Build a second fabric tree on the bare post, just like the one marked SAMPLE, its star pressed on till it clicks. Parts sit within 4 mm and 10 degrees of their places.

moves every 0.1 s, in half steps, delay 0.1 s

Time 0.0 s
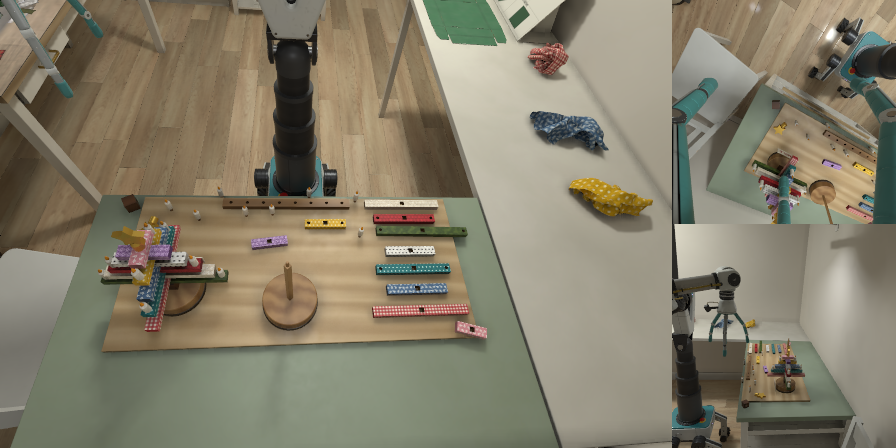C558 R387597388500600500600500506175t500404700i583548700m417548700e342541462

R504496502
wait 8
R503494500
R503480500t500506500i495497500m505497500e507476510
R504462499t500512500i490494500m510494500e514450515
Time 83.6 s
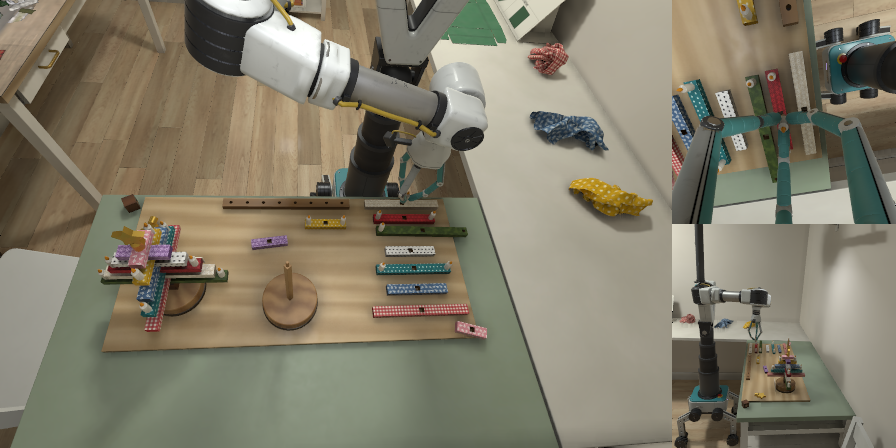C558 R565656366499600501559500581007t500490698i508504698m491505699e481558358

R664518463499470499500
R656530466499472499500
R640542469499476499500
R609550476497480497500
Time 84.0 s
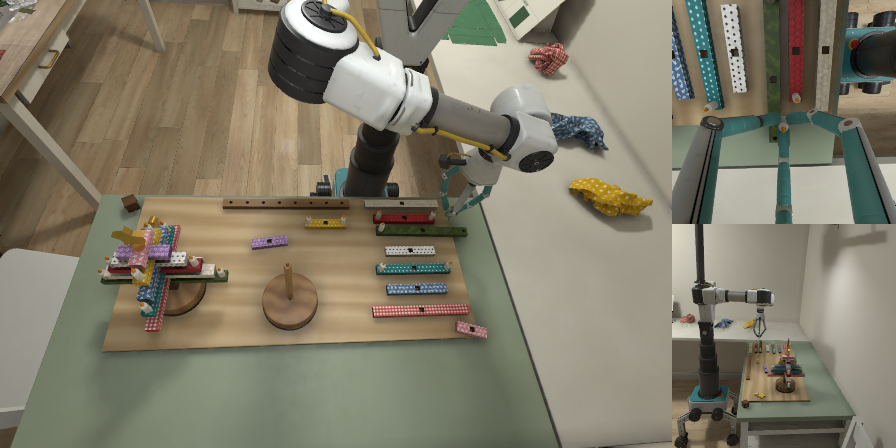C558 R590661360499600501545499589007t500490698i508504698m491505699e506564355

R574552483497486497500
R541542492
R519526497
hold
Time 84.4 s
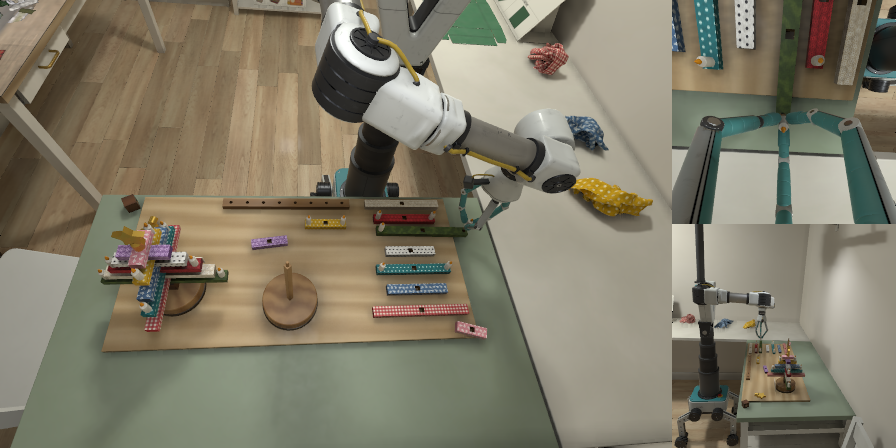C558 R600668358500600501539500592007t500490698i508504698m491505699e515570355

R501502501
hold
hold
R514492503
R530484503
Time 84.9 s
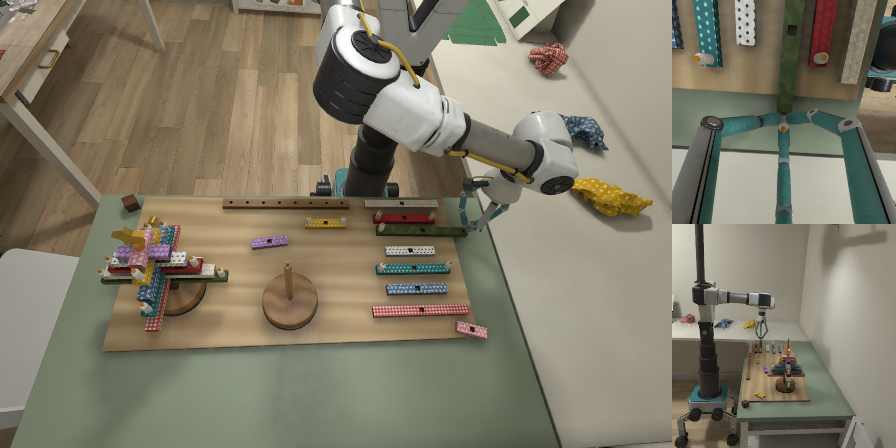C558 R600669358500600500539500592007t500490698i508504698m491505699e515570355

R552484504
R565492503
R564504504
R552512504
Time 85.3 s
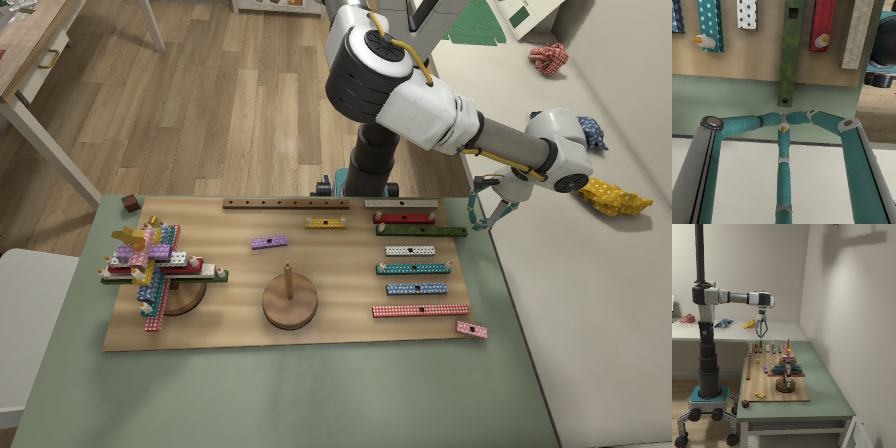C558 R608667358500600500539500592007t500490698i508504698m491505699e524570356

R532510503
R515506502
Ri487495495
hold
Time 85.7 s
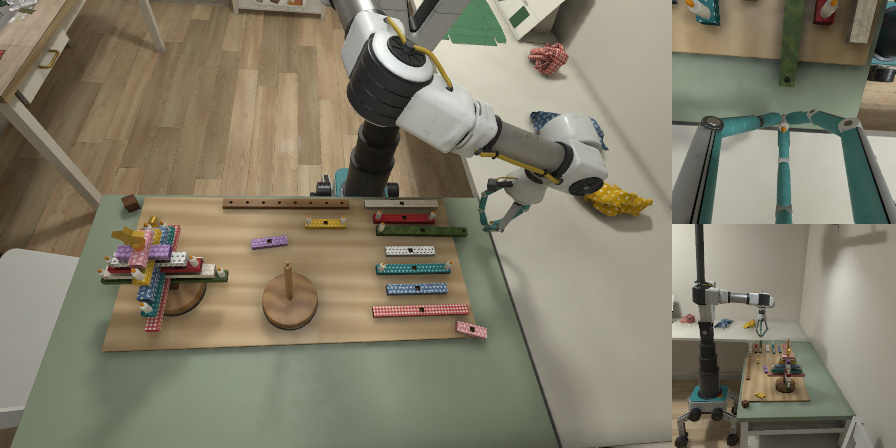C558 R613669358500600500539500592007t500490698i508504698m491505699e527572357

hold
R489490502
R474484502
R452484501
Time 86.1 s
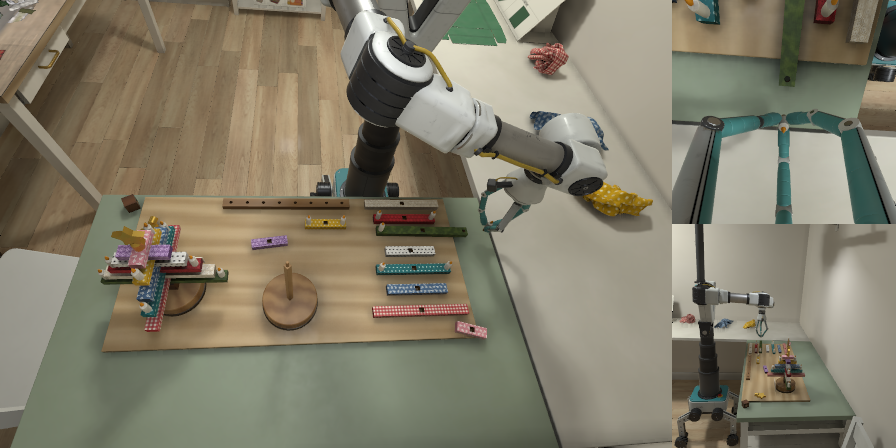C558 R612668358500600500539500592007t500490698i508505698m491505699e525571356

R438492500
R438504500
R452512501
R472510502
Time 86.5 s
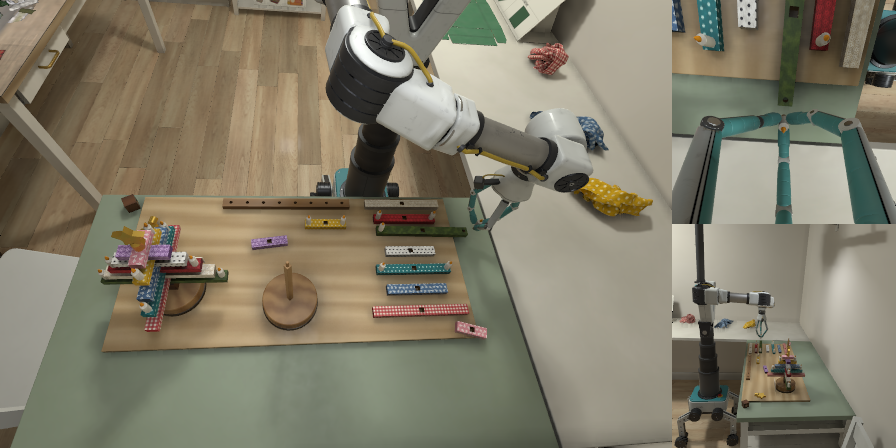C558 R603667358500600500539500592007t500490698i508505698m491505699e516570355

hold
hold
R500500503
hold
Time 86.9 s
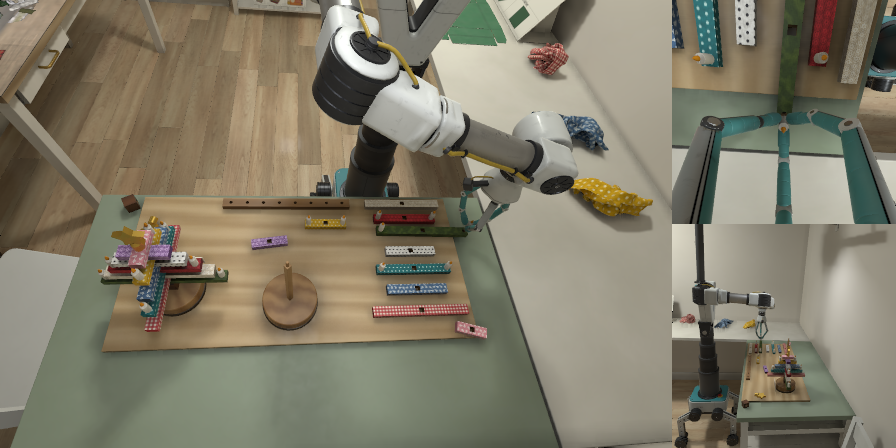C558 R600669358500600500539500592007t500490698i508505698m491505699e515570355

hold
R515490502
R530484503e527490503
R540490502
R540504502
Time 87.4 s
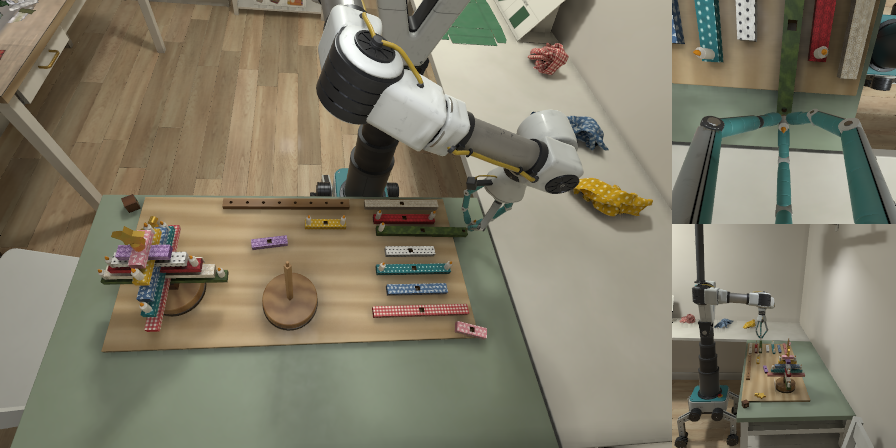C558 R603667358500600500539500592007t500490698i508505698m491505699e518569355

R528510504
R515508502
hold
hold
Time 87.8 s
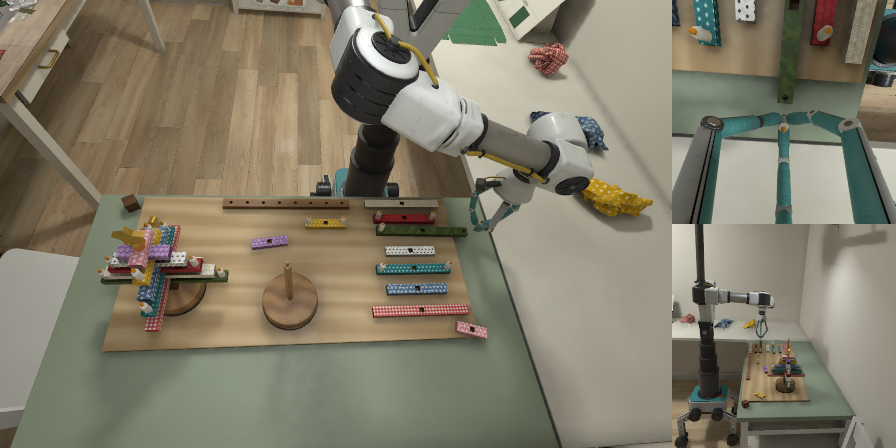C558 R607669358500600500539500592007t500490698i508505698m491505699e522570356

hold
R487490501
R474484502
R463490501
R464504503
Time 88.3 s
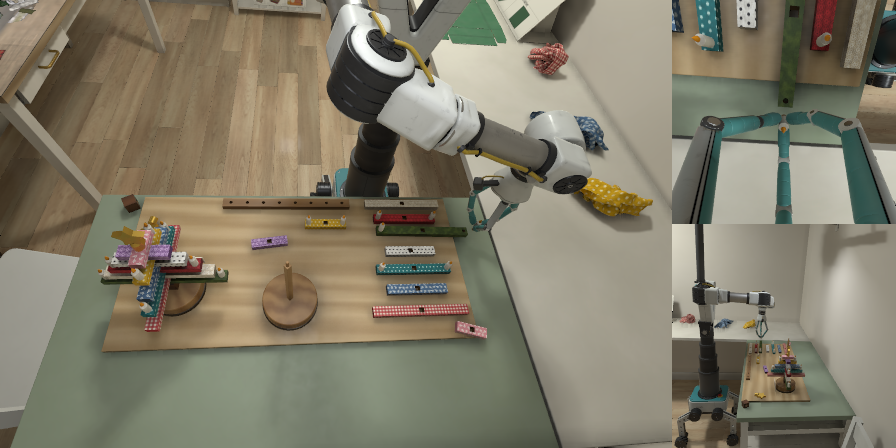C558 R603667358500600500539500592007t500490698i508505698m491505699e518569355

R474510502
Ri488493495m512494495
hold
hold
